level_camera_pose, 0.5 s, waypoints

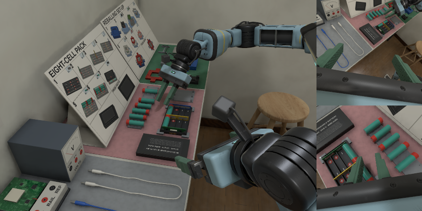R 6 573 838, -47 73 -49, -76 -5 65, 27. L 88 362 365, -30 59 75, 90 -9 43, 110. Base. Camera 634, -1 58 81, 100 2 0
R501643460453573451424495565027 L522590341470559575590491543110 B500500500

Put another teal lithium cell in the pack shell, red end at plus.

R490642460433572484474497596027
